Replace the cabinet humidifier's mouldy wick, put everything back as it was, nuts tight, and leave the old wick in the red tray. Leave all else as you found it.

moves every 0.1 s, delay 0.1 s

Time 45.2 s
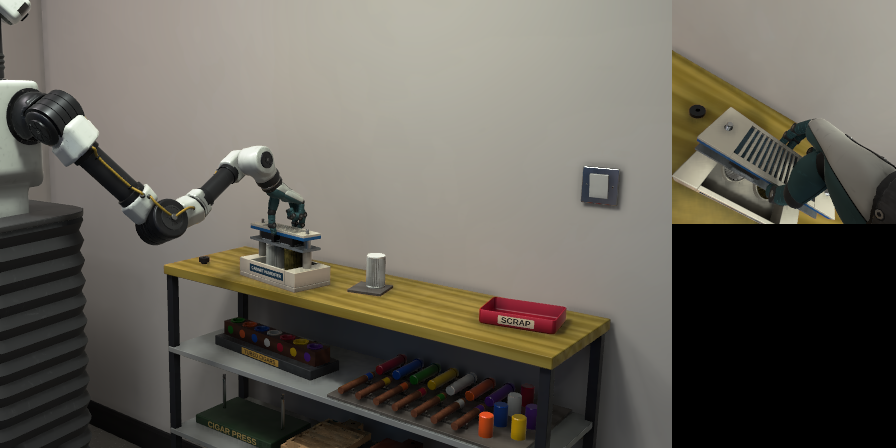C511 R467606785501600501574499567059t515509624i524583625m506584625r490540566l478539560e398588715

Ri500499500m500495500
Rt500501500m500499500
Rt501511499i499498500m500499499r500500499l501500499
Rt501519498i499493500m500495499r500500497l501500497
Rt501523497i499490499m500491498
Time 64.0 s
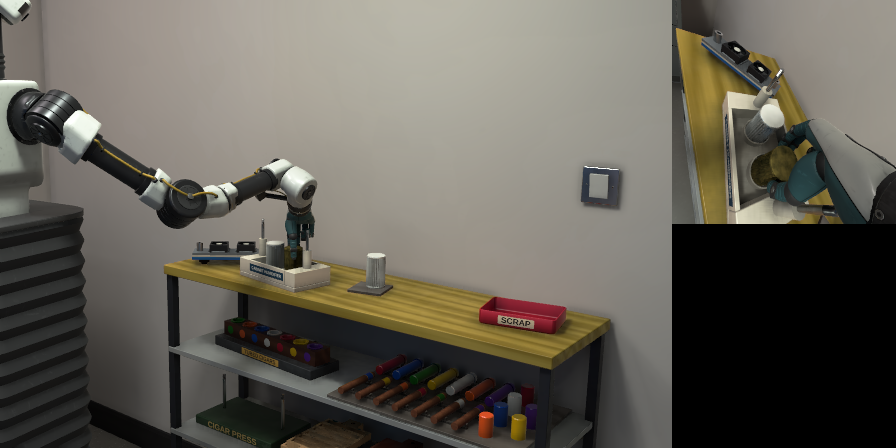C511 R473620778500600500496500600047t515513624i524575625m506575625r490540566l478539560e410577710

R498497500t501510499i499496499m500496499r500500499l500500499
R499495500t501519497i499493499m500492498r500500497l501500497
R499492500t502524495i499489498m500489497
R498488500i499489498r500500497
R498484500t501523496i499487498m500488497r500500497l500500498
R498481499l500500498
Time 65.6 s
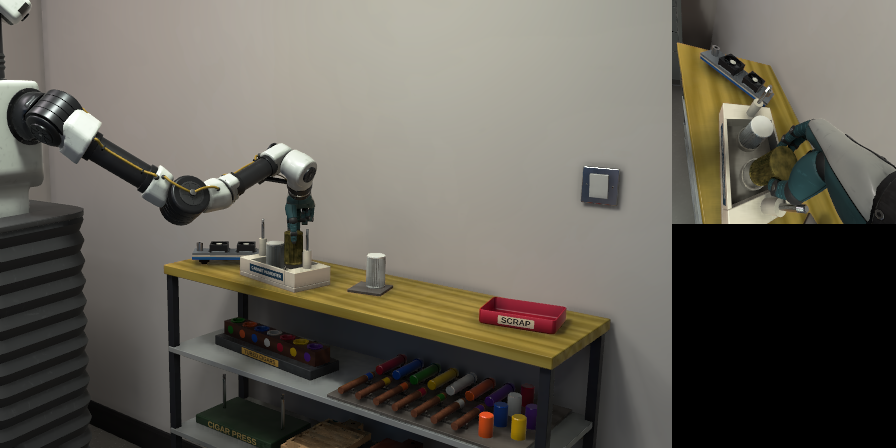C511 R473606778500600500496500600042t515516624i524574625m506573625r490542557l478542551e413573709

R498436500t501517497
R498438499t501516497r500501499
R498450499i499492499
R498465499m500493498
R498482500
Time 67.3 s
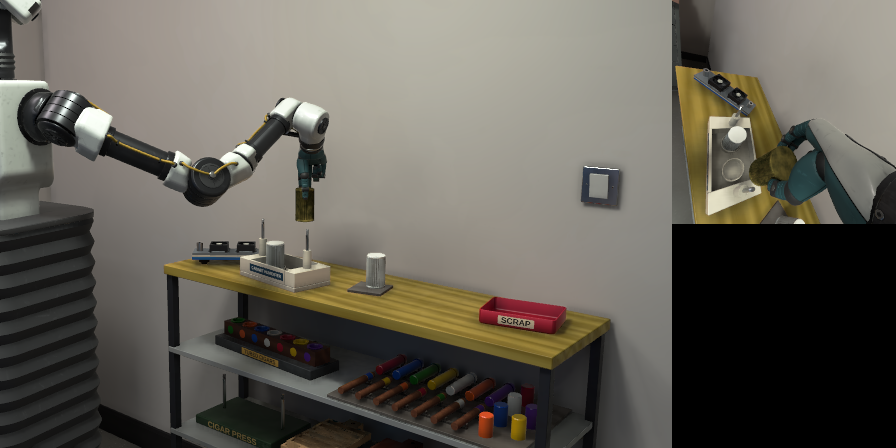C511 R484579773500600500496500600043t515516624i524574626m506573625r490543556l478542551e430564707

B504457500
B505453500
B506450500
B506447500
B505445500
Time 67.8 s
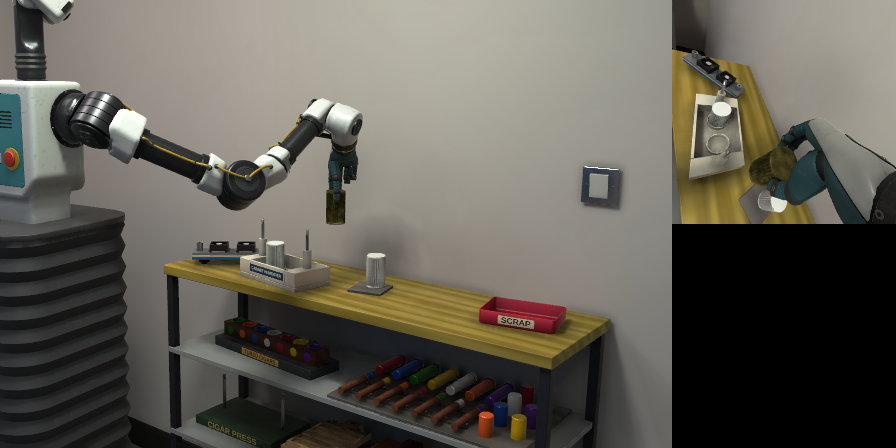C511 R506579763500600500496500600043t515516624i524574626m506573625r490543556l478542551e453564697

B505444500
B506444500
B506445500
B506447500
B505448500
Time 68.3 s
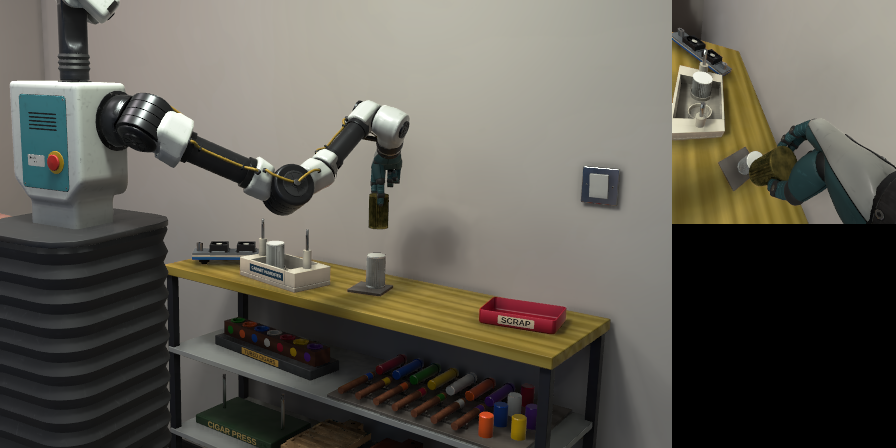C511 R534580751500600500496500600043t515516624i524574626m506573625r490543556l478542551e480564685

B505450500
B505453500
B505457500
B504461500
B503466500
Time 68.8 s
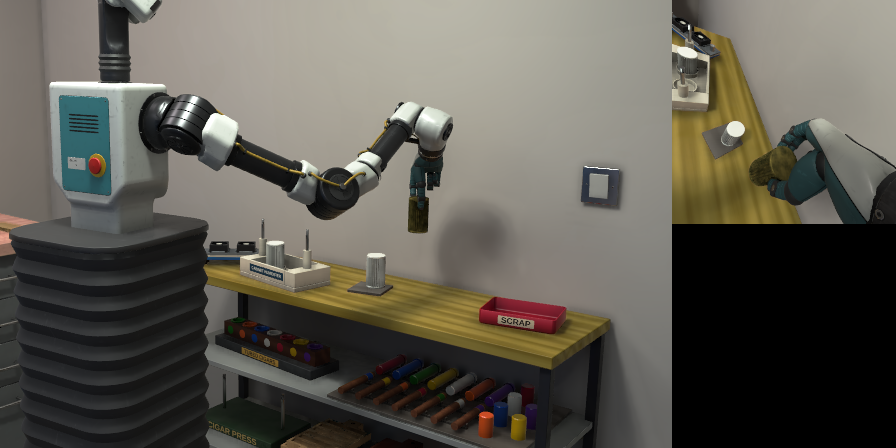C511 R556579741500600500496500600043t515516624i524574626m506573625r490543556l478542551e502564675

B503472500
B503477500
B502483500
B501489500
hold
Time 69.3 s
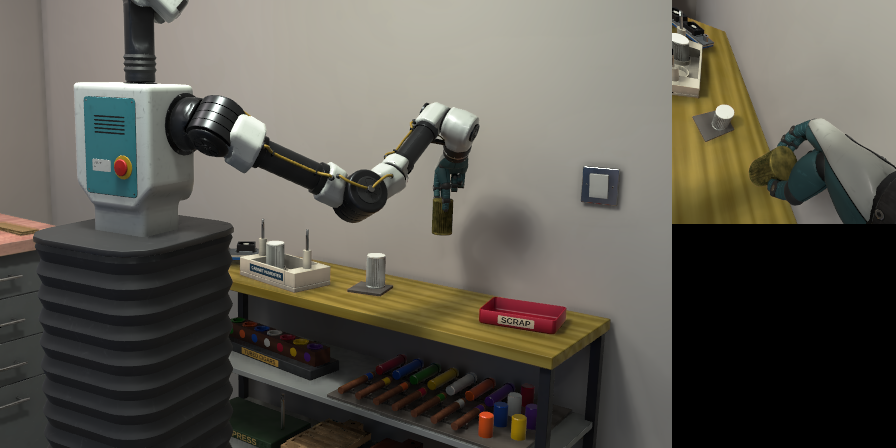C511 R568580736500600500496500600043t515516624i524574626m506573625r490543556l478542551e512564671

hold
hold
R502501495500503500500
R510506489500507500500
R519513480500513500500
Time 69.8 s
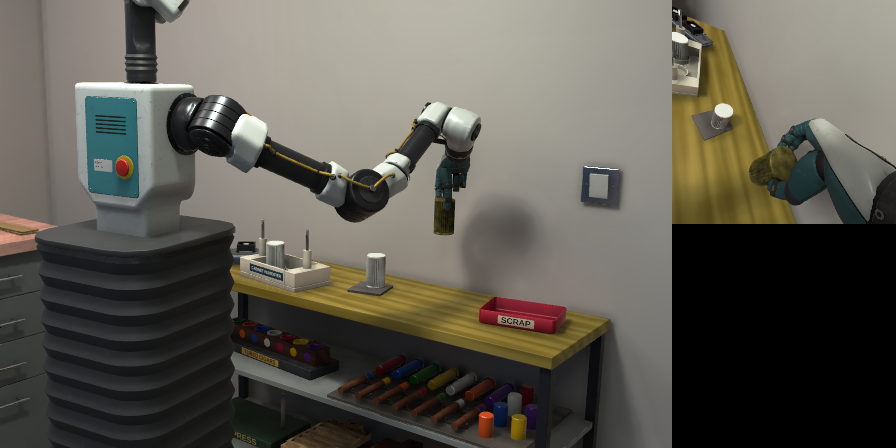C511 R569580735500600500499500600043t515516624i524574626m506573625r490543556l478542551e513564669

R526519473500516500500
R531523466500518500500
R534526463500518500500
R536527463500519500500
R536528463500520499500
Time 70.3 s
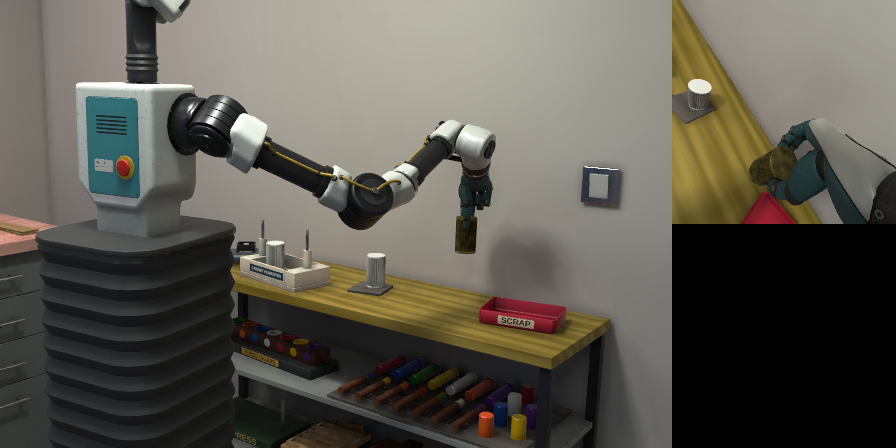C511 R583591721500600500526500597043t515516624i524574626m506573625r490543556l478542551e514565657

R533526465500521499500
R531523467500521499500
R526520471500522500500
R522518476500522500500
R517515481500522499500
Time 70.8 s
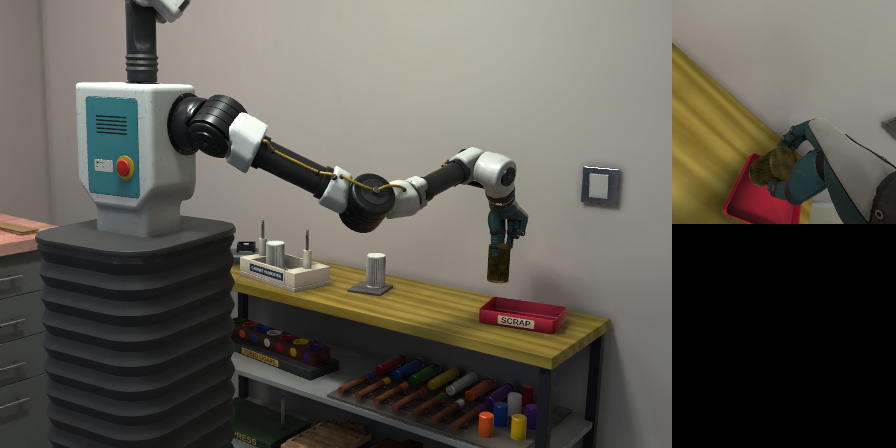C511 R599603705500600500557500582043t515516624i524574626m506573625r490543556l478542551e514565652

R513512485500521499500
R508508490500521499500
R504506494500520500500
R501507497500515500500
R499508499500509500500
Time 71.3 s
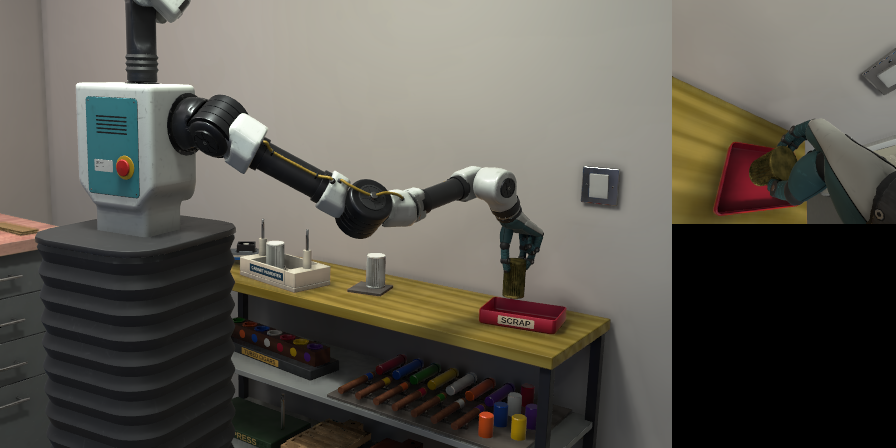C511 R605609700500600501582500558043t515516624i524574626m506573625r490543556l478542551e512569653

R498506499
hold
R498499499499500499500
hold
hold
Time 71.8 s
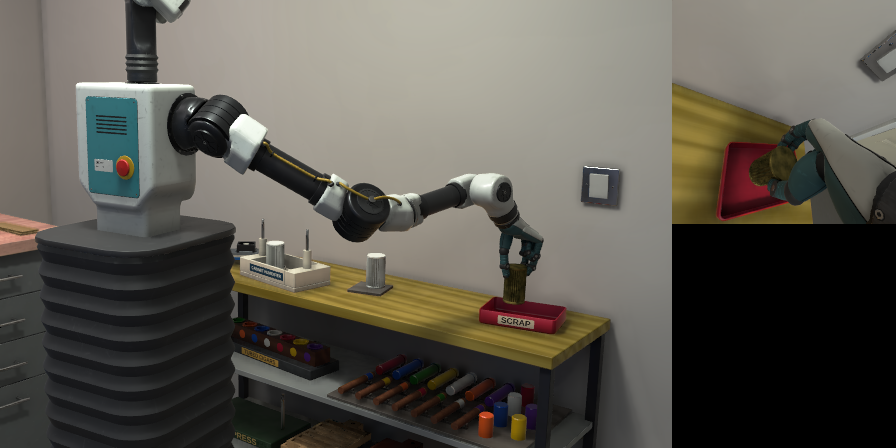C511 R605612699501600500585500553043t515516624i524574626m506573625r490543556l478542551e511570653

hold
R498510500
R498522500
R498527500
R499521500
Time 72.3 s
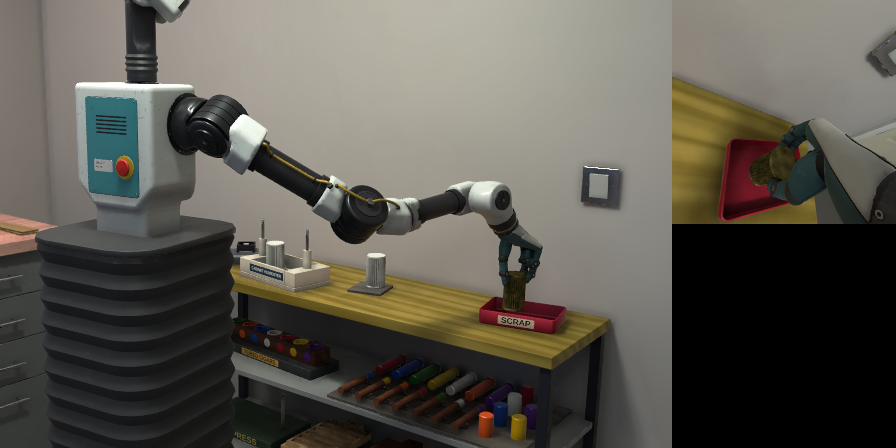C511 R605619700500600500585500553043t515516624i524574626m506573625r490543556l478542551e510572655

R498512500
hold
hold
R498499499t500512499i499494499m500495499
Rt500504500i500498500m500498500
Rt500499500i500501500m500501500
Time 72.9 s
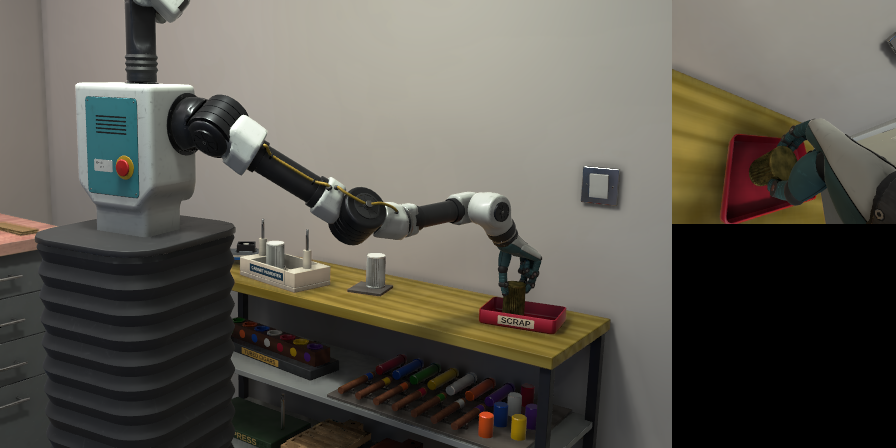C511 R605622700501600500585500553044t515515625i524574626m506574626r490543556l478542551e510572656

R498497500t500497500i500503500m500503500
R498492500t500495500i500505500m500505500
R498484500t500486499i500516499m500517499r500498504l501498503
R498477500t500490500i500513500m500514500r500499503l500499503
R496474500t500494500r500498507l501498505
R490479506m500502500r500499504l500499503
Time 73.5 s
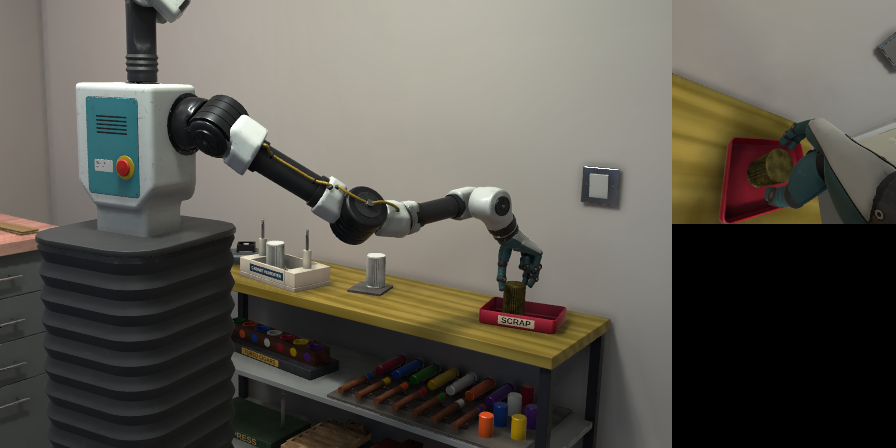C511 R605617700501600500585500553072t515503624i524589625m506589625r490541559l478541554e511571654

R481486513t500501500
R470491524r500500502l500500502
R460493532500500501500r500500502
R454493537r500500502
R452493538r500500502l500500502
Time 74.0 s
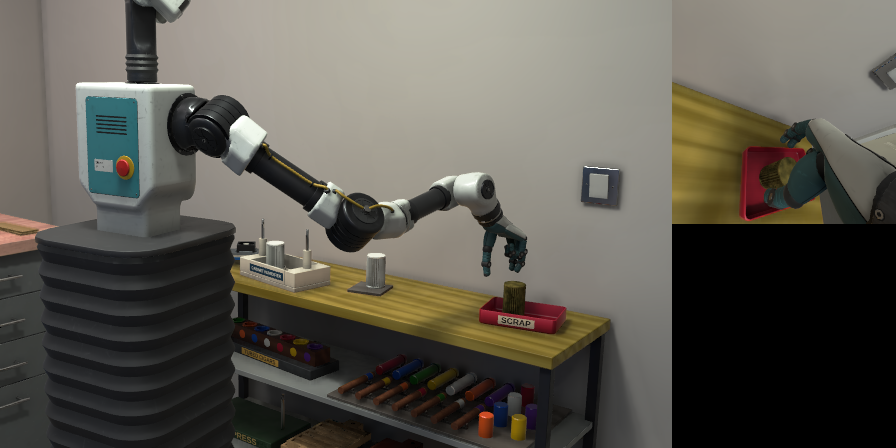C511 R593612710500600500585500553072t515503624i524590626m506590625r490540564l478540558e506578652

R453494538r500500502
R453495539
R453495538l501499501
R453495539
R453494539
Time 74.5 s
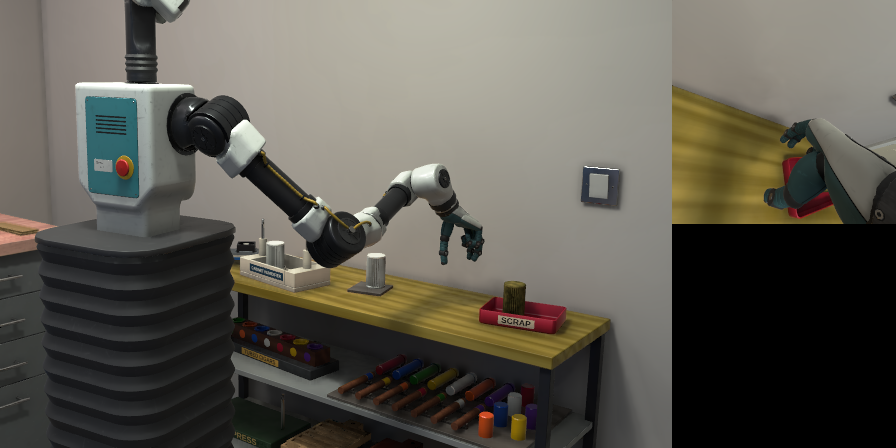C511 R571610728500600500585500553072t515503624i524590626m506590625r490540566l479539560e496588662

R453495539
R453495538
R453496538
R453495538
R453496538
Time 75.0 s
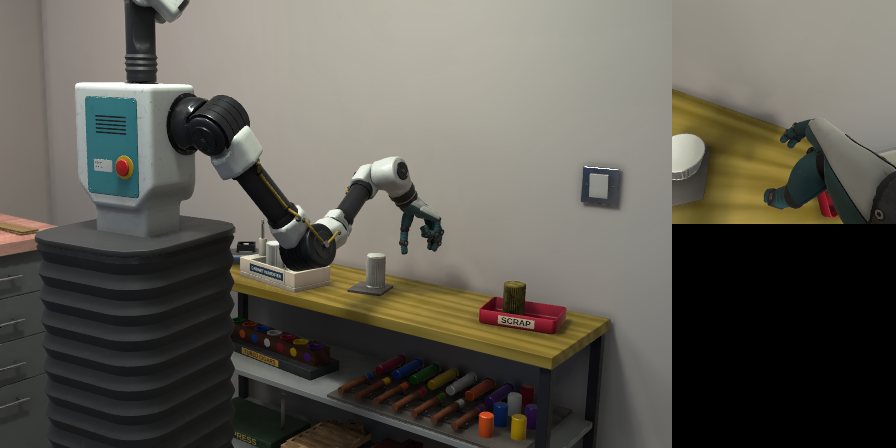C511 R549608747500600500585500553072t515503624i524590626m506590625r490540566l479539560e479595681

R454497537
R457498535
R465500528
R476502519
R488507509
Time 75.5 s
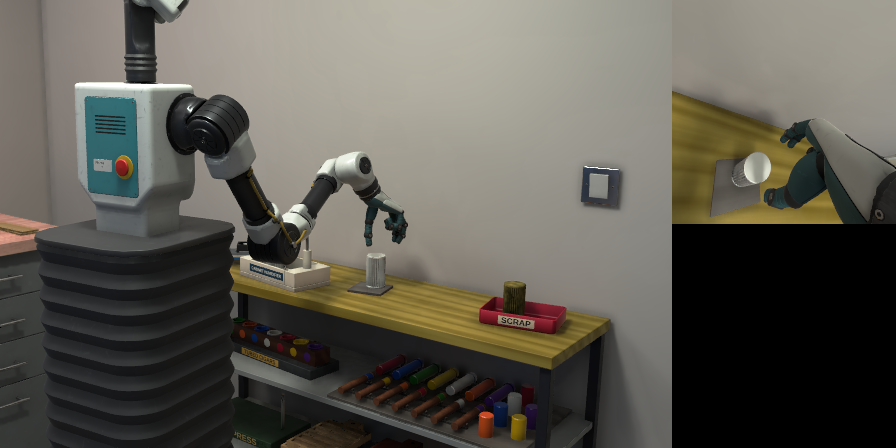C511 R529608763500600500585500553072t515503624i524590626m506590625r490540566l479539560e462595696

R495509503
R498507500
R499503499
hold
hold
